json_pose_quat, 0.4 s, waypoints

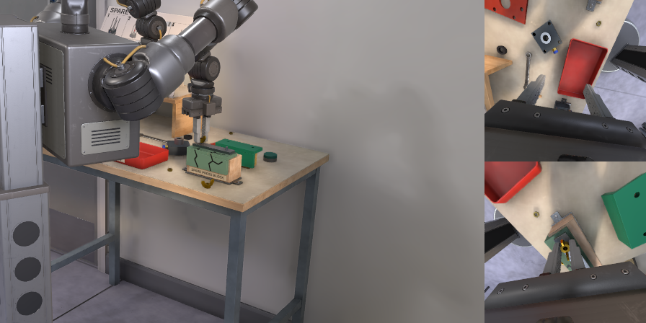R 458 63 111, 1 -1 -100, 100 5 0, 17. L 405 281 198, 0 0 -100, -92 -39 0, 75. Base. Camera -547 -1455 649, 58 75 -32, 80 -59 7
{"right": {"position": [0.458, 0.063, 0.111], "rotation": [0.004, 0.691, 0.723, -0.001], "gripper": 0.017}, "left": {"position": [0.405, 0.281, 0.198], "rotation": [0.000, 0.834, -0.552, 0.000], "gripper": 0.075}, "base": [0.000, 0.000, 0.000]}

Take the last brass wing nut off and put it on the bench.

{"right": {"position": [0.458, 0.063, 0.113], "rotation": [0.002, 0.329, 0.944, -0.001], "gripper": 0.000}, "left": {"position": [0.406, 0.281, 0.198], "rotation": [-0.002, 0.834, -0.552, -0.001]}}
